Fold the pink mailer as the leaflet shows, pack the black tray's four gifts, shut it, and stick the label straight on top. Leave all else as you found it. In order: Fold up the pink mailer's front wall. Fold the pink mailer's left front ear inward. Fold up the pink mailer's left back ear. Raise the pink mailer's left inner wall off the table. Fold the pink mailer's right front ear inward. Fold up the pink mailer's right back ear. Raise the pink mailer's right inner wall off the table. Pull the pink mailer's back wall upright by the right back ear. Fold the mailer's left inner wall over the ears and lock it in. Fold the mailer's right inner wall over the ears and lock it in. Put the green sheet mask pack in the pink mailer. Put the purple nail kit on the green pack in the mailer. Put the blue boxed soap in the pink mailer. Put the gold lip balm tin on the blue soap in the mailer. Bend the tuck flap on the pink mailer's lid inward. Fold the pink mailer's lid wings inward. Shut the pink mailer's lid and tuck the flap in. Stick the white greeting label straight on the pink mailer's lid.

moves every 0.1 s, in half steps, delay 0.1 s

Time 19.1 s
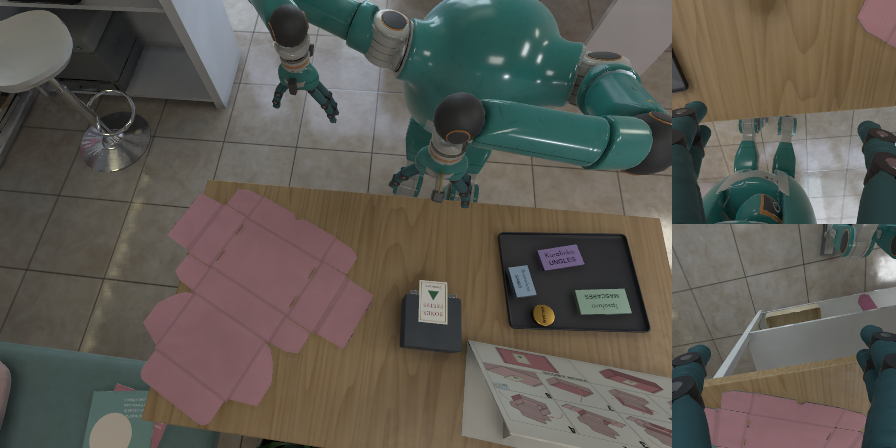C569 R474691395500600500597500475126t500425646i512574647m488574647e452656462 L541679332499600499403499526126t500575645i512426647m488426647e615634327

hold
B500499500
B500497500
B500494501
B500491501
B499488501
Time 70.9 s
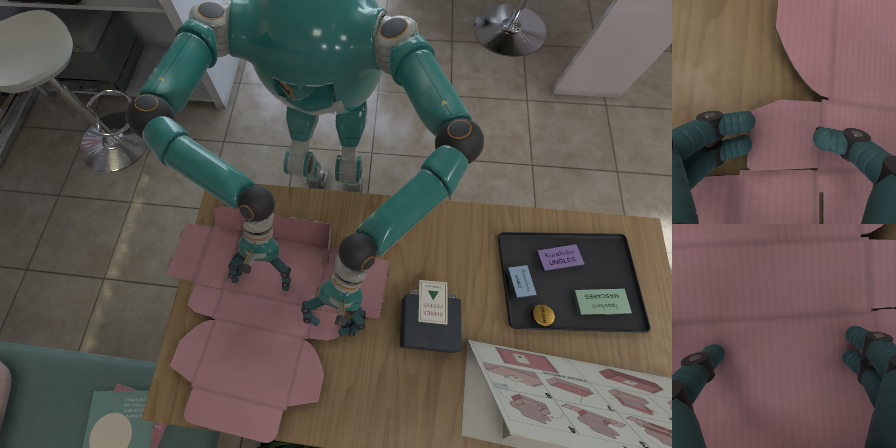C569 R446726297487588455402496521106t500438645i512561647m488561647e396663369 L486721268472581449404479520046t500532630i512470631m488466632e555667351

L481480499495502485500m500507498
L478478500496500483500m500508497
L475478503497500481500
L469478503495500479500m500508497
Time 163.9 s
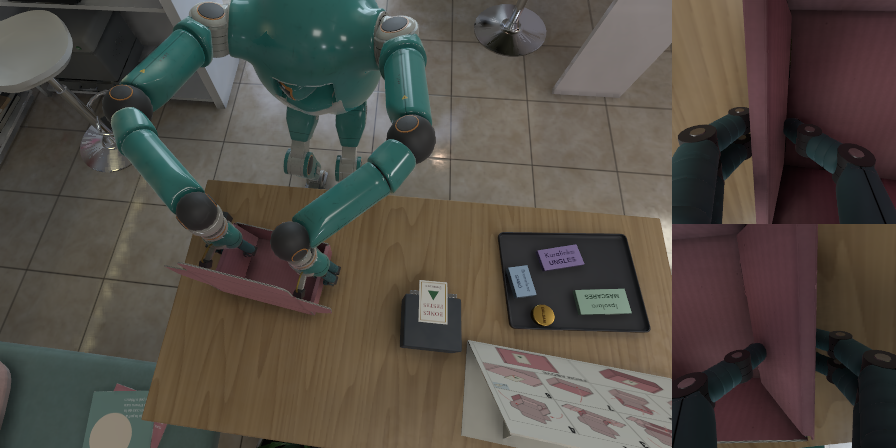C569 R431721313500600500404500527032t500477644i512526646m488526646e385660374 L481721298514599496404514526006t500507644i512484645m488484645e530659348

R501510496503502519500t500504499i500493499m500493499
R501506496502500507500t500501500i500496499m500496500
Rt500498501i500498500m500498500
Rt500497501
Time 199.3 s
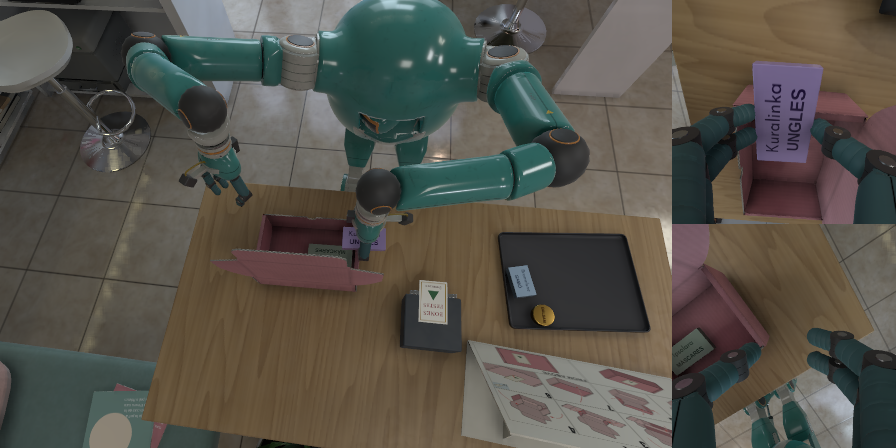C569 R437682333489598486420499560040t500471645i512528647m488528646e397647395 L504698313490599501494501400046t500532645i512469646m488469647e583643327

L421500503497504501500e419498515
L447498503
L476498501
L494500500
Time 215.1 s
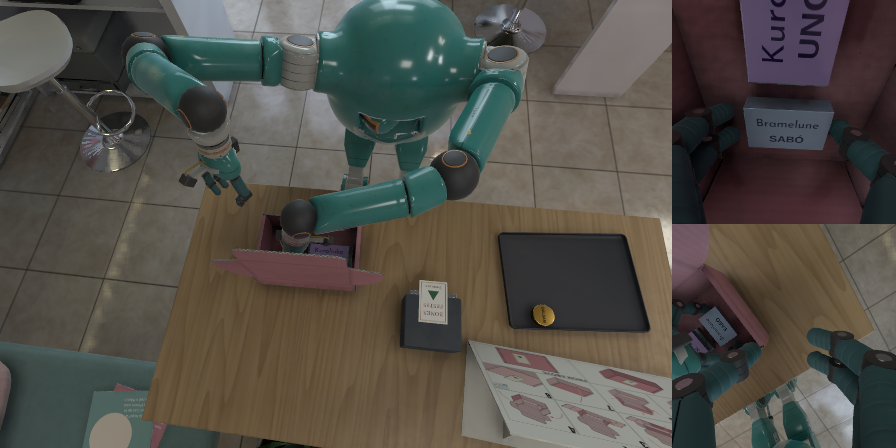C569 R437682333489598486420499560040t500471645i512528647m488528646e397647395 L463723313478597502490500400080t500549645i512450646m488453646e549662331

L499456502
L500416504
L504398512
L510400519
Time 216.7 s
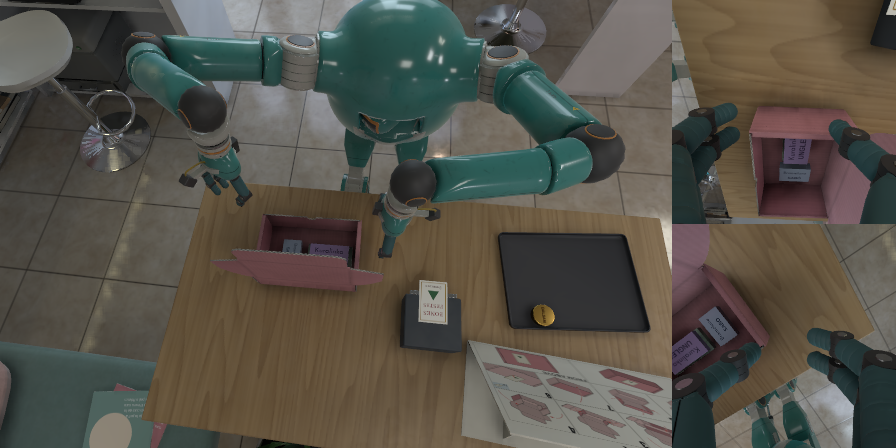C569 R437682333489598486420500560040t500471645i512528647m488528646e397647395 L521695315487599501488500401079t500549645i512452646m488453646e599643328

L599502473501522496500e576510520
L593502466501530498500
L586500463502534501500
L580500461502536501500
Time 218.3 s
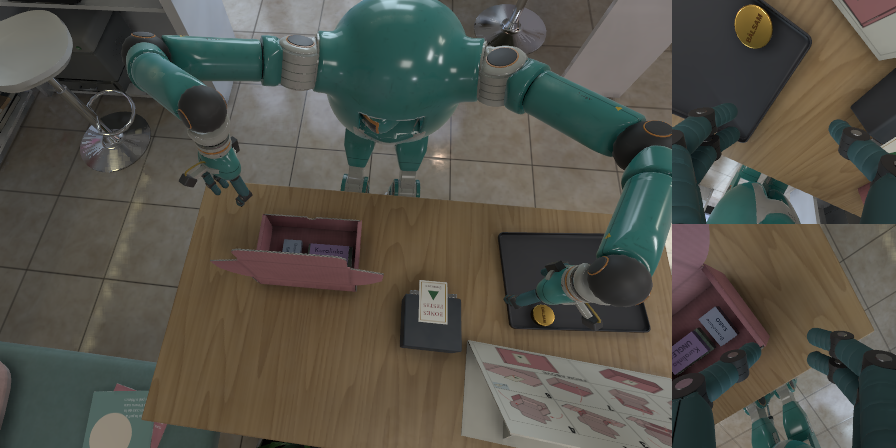C569 R437682333489598486420500560040t500471645i512528647m488528646e397647395 L592696283494599515409501458079t500549645i512452646m488453646e632654338

L571526462502536501500
L563544467500532500500
L540550479500520500500
L516544491500510500500
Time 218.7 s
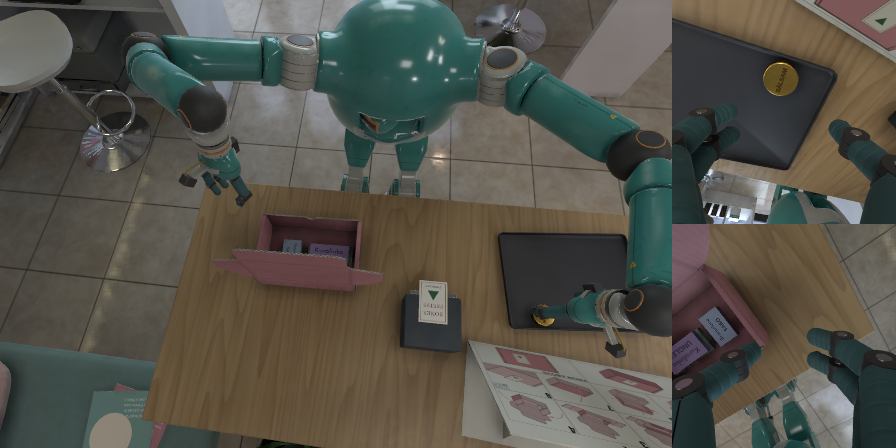C569 R437682333489598486420500560040t500471645i512528647m488528646e397647395 L607703275497598518402500481079t500549645i512452646m488453646e630658336

L503526497
L500508500498500499500
hold
hold
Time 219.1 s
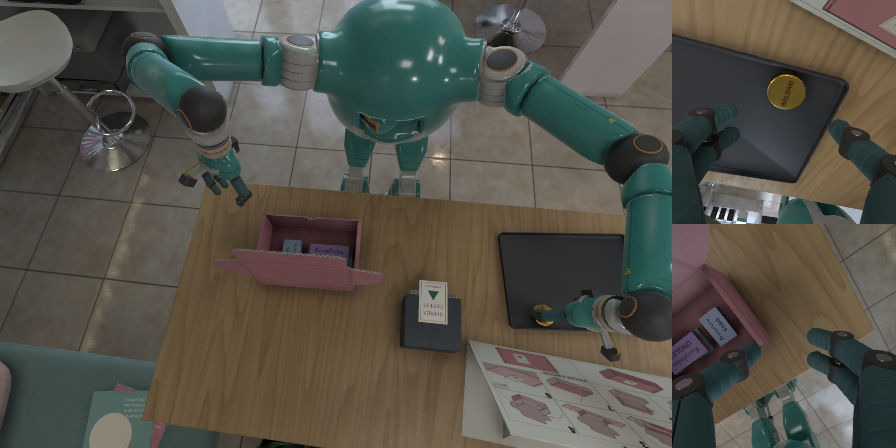C569 R437682333489598486420500560040t500471645i512528647m488528646e397647395 L608708275497598517401500483079t500549645i512452646m488453646e631661335

L501524498t500497500i500505500m500505500
L500548496t500490500
L501560496t500490500i500506500m500505500e503518497
L501556498t500497500i500505500m500505500e504514500
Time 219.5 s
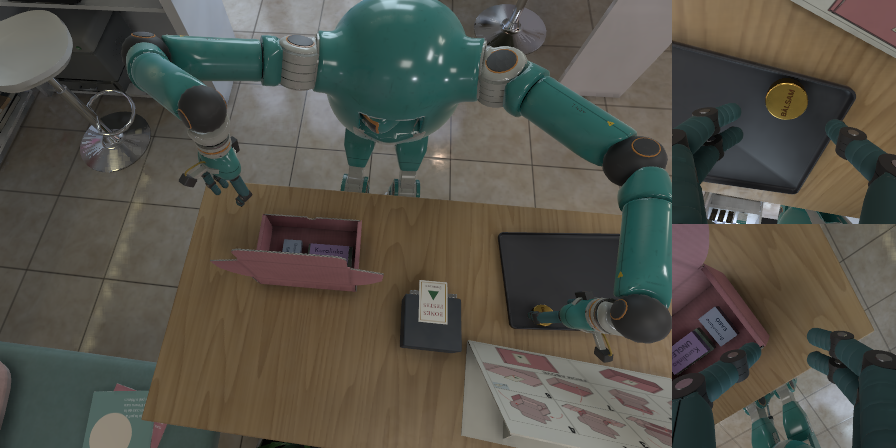C569 R437682333489598486420499560040t500471645i512528647m488528646e397647395 L608714274497598517401500483070t500543645i512456646m488456646e632663335

L500544500t500497500i500505500m500505500
L498530499t500499500i500501500m500501500
L500516500t500495500i500502500m500502500
Lt500499500i500503500m500503500
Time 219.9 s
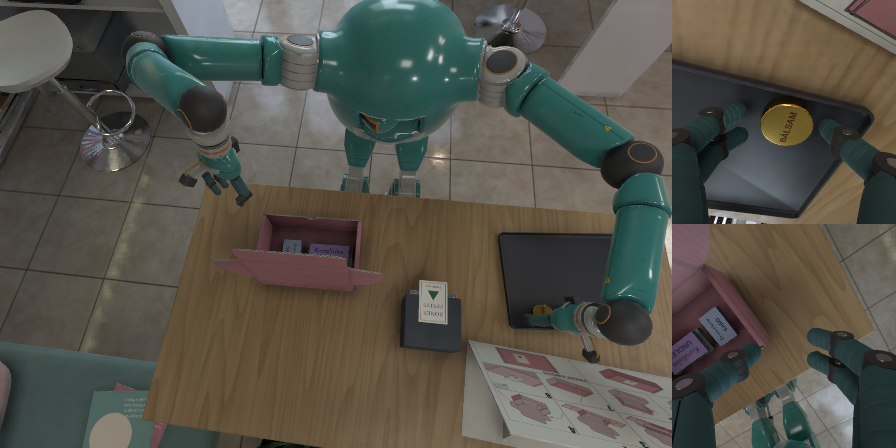C569 R437682333489598486420499560040t500471645i512528647m488528646e397647395 L608723274497598517401500483062t500539645i512460646m488460646e632666335

Lt500497500
Lt500501500m500502500
Lt500496500i500504500m500504500
Lt500495500i500505500m500505500
Lm500505500
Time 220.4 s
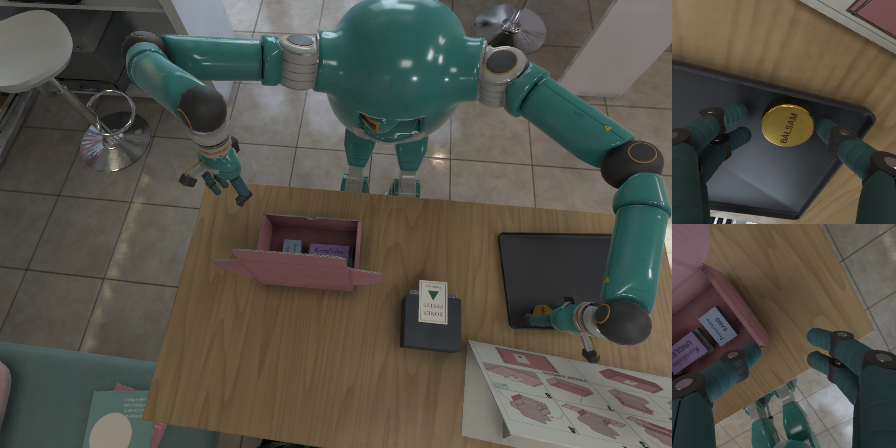C569 R437682333489598486420499560040t500471645i512528647m488528646e397647395 L608723274498598517401501483056t500536645i512461646m488464646e632666335

Lt500495500i500505501m500505500
Lt500495500m500505500
Lt500495500i500505500m500505500
Lt500495500i500505500m500505500
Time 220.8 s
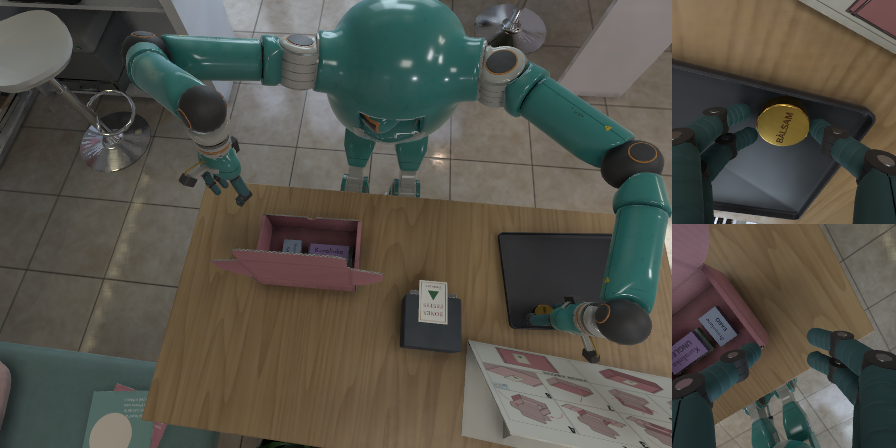C569 R437682333489598486420500560040t500471645i512528647m488528646e397647395 L608723274498599517401501483046t500530646i512463647m488470647e632666335

Lt500495500i500505500m500505500
Lt500500499i500505500m500499500
Lt500501500i500505500
Li500505500
Li500505500m500501500
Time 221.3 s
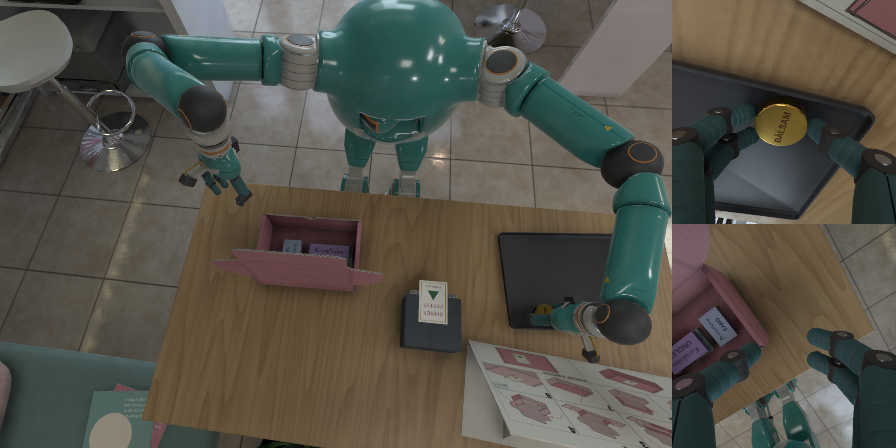C569 R437682333489598486420500560040t500471645i512528647m488528646e397647395 L608723274498599517401500483043t500529645i512467646m488470647e632666335

Lm500501500
Li500505500
hold
Li500505500
Lt500496499i500502500m500503500
Lt500492498i500504499m500505499
Lt500490497i500506498m500507498
Li500507499
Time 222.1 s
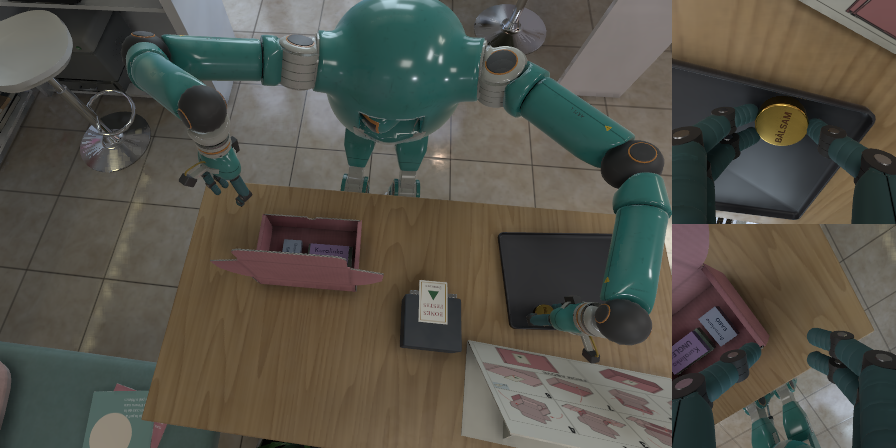C569 R437682333489598486420500560040t500471645i512528647m488528646e397647395 L608723274498599517401501483039t500527645i512470646m488472647e632666335

Li500508499m500507499
Lt500492498m500507499
L498498499
L498482499
L498456499
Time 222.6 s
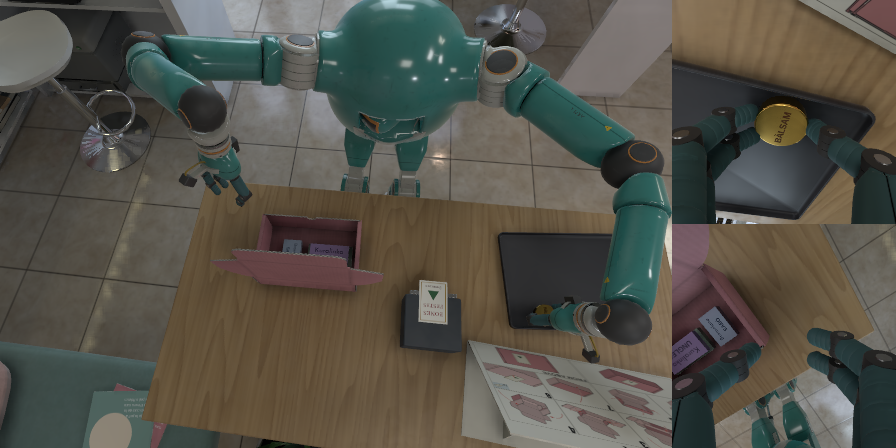C569 R437682333489598486420499560040t500471645i512528647m488528646e397647395 L608723274498598517401500483038t500527645i512471646m488472647e632666335

L495424502500498500500
L486406507500494500500
L467410519500484500500
L446428528499472497500
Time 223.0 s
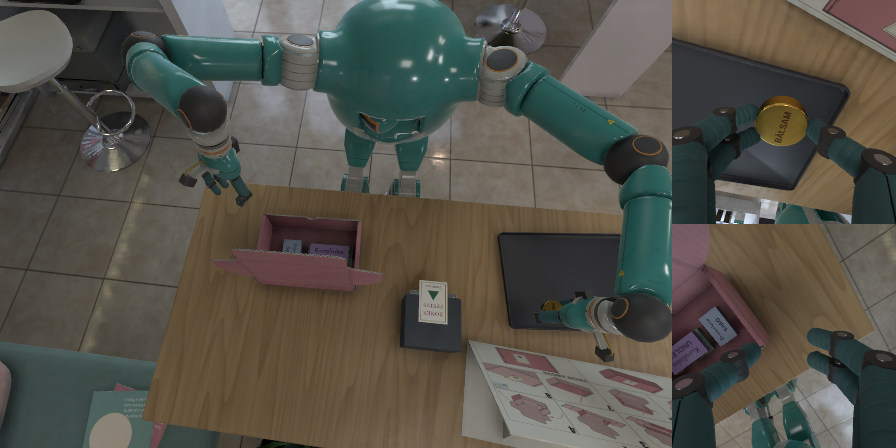C569 R437682333489598486420499560040t500471645i512528647m488528646e397647395 L606708275497599517402500481038t500527645i512471646m488472647e631660336

L432456535499466497500
L425480541499464497500
L423494543500462500500e505486509
L422496540500462500500
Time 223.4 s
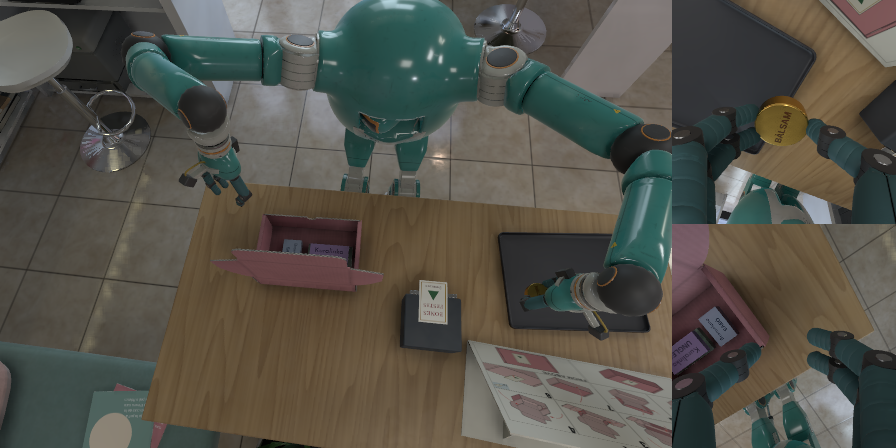C569 R437682333489598486420499560040t500471645i512528647m488528646e397647395 L592698282495599514409501459038t500527645i512471646m488472647e632656337

L424498541499462497500
L423498543499462497500
L424498541500462500500
L422496540500462500500
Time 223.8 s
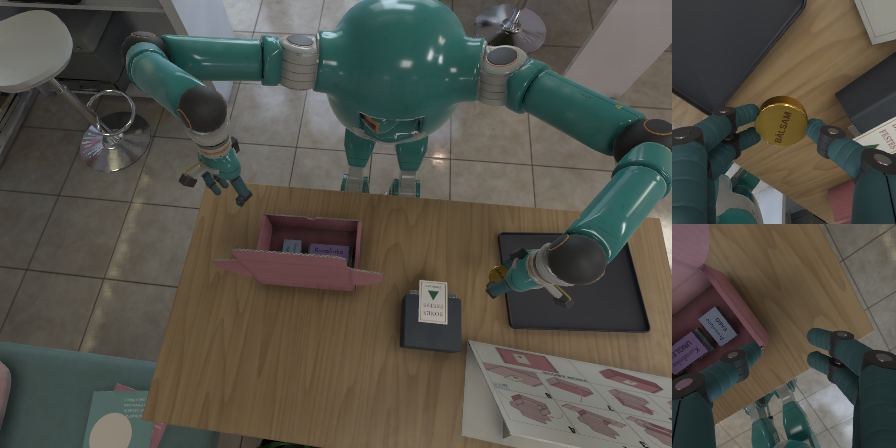C569 R437682333489598486420499560040t500471645i512528647m488528646e397647395 L575697291492599511424502435038t500527645i512471646m488472647e631653338

L424496541499462497500
L424498541499462497500e475480492
L424498541498462499500
L421498542498462499500
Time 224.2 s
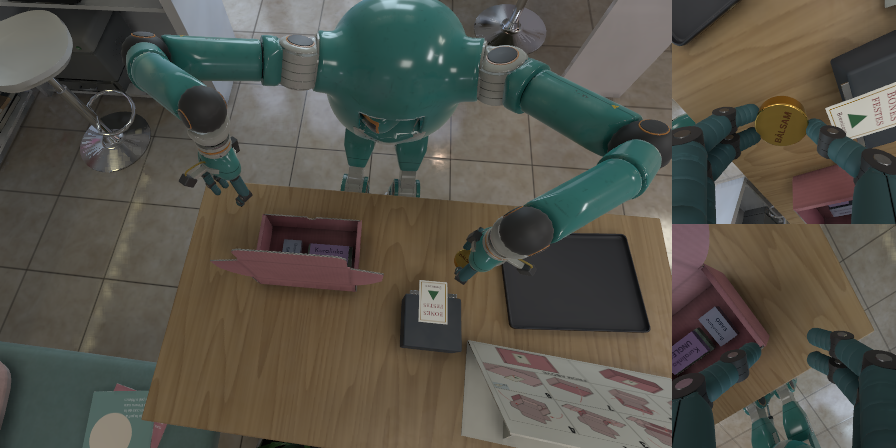C569 R437682333489598486420499560040t500471645i512528647m488528646e397647395 L558696300490599508446501416038t500527645i512471646m488472647e626650336

L422498540498462499500
L420496539498462499500
L412498538500464500500
L402498534500470500500e424480480
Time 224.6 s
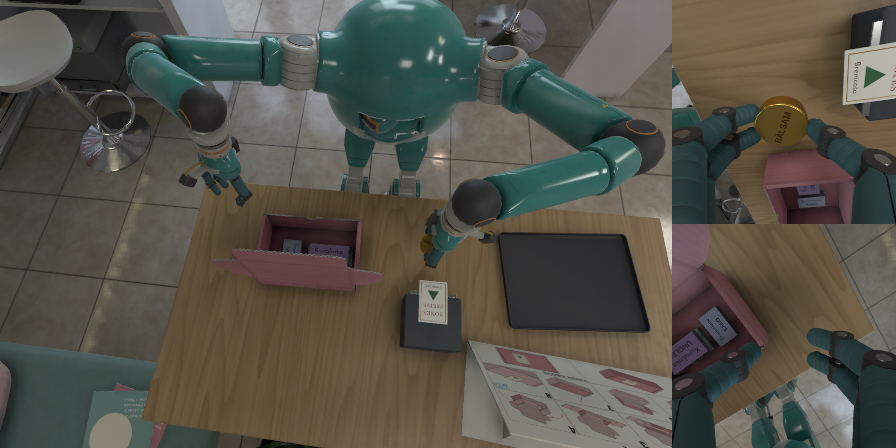C569 R437682333489598486420499560040t500471645i512528647m488528646e397647395 L541696309489599503471500404038t500527645i512471646m488472647e617646332

L398500524500478500500e412480482
L395502516499484502500e407486485
L393504509500492504500e406496486
L393502505
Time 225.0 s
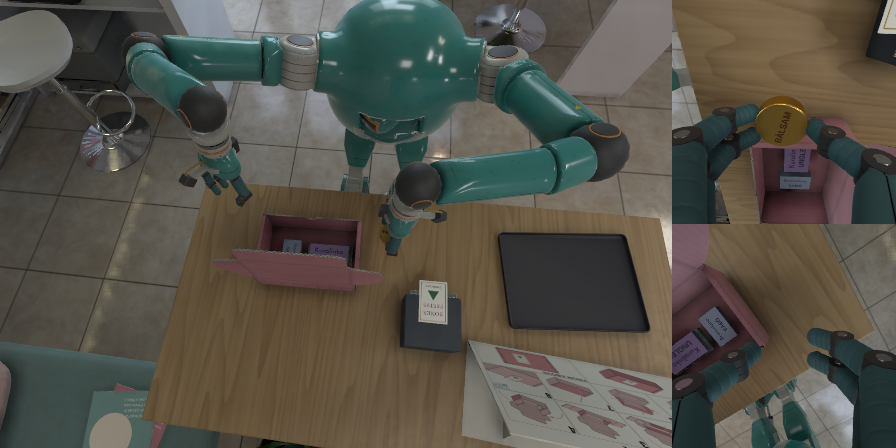C569 R437682333489598486420499560040t500471645i512528647m488528646e397647395 L518696315489599501489500401038t500527645i512471646m488472647e598642328

L393502503500498504500
L392504502
L392504500499500504500
L393504503499502504500
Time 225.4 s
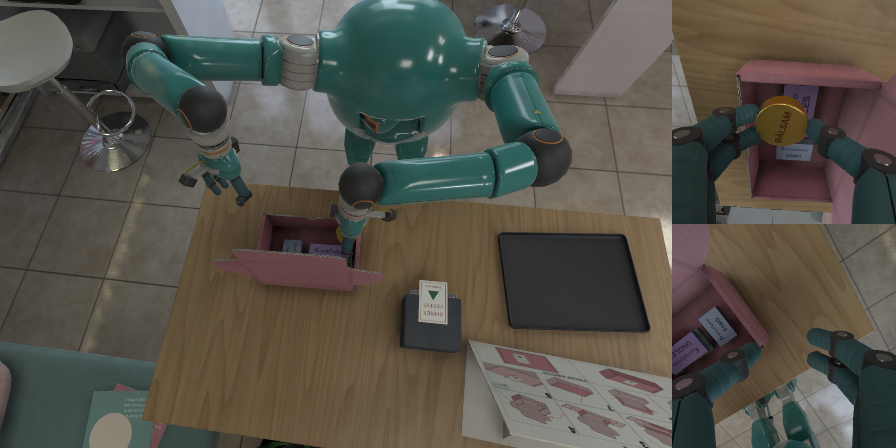C569 R437682333489598486420499560040t500471645i512528647m488528646e397647395 L494697316487599502491501400038t500527645i512471646m488472647e576644328

L393504503500500504500
L398504502500500506500
L418502500
L444500499
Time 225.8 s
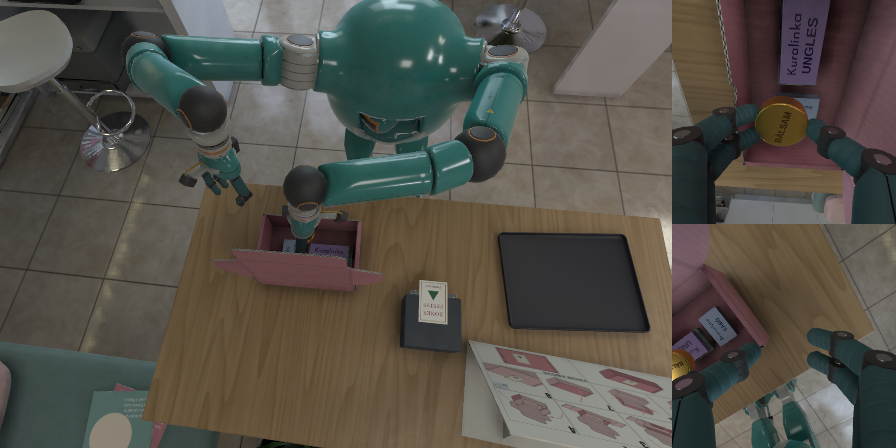C569 R437682333489598486420499560040t500471645i512528647m488528646e397647395 L471698316484599502490501400038t500527645i512471646m488472647e553647333

L472500500
hold
hold
hold
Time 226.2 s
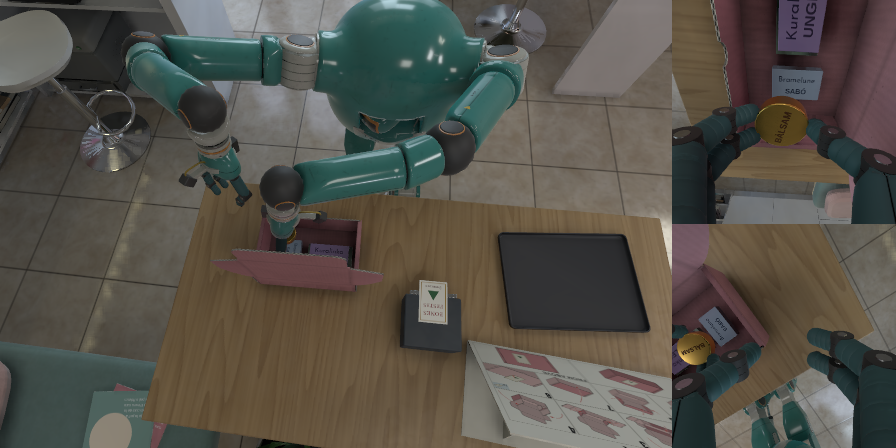C569 R437682333489598486420499560040t500471645i512528647m488528646e397647395 L463698317483599502490500400038t500527645i512471646m488472647e544649337

L499532491
L497564481
L498578484
L499574491
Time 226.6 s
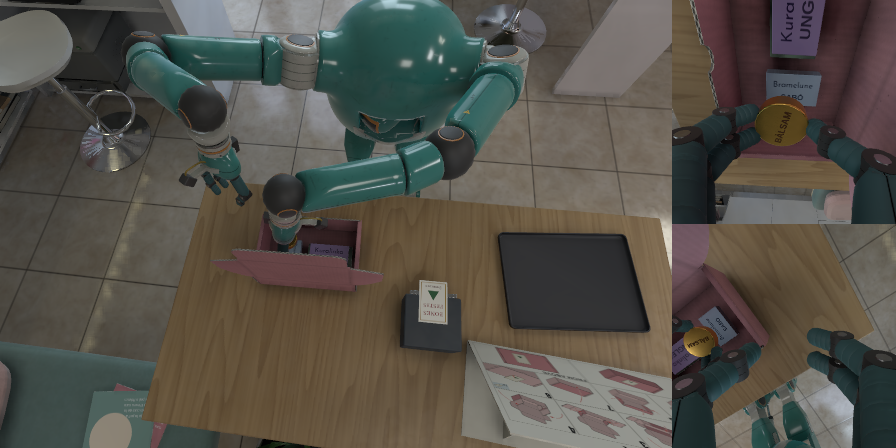C569 R437682333489598486420500560040t500471645i512528647m488528646e397647396 L463705315483599502490500400038t500527645i512471646m488472647e544653336

L501560496
L500542500
L500520500
hold
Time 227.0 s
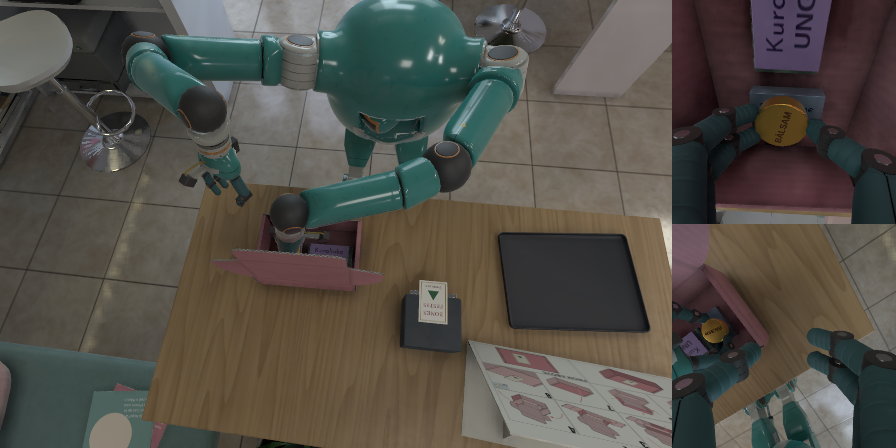C569 R437682333489598486420499560040t500471645i512528647m488528646e397647395 L463718313483599502490500400038t500527645i512471646m488472647e545660333

L500500500
hold
Lt500494499i500506499m500505499
Lt500498500i500502500m500502500
Lt500501500i500499500m500499500
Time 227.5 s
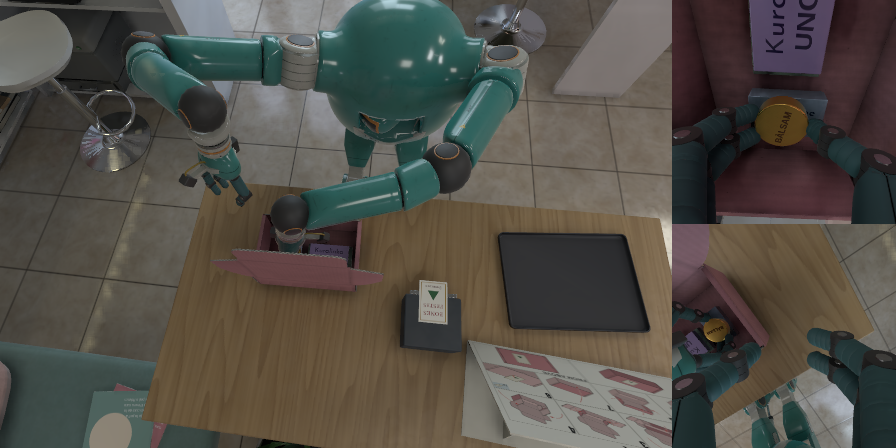C569 R437682333489598486420499560040t500471645i512528647m488528646e397647395 L463718313483599502490500400039t500528645i512471646m488472647e545660333

Lt500502500i500498500m500498500
Lt500503500i500496500m500496500
Lt500504500i500495500m500495500
Lt500511500i500488500m500490500
Li500488500
Li500494500
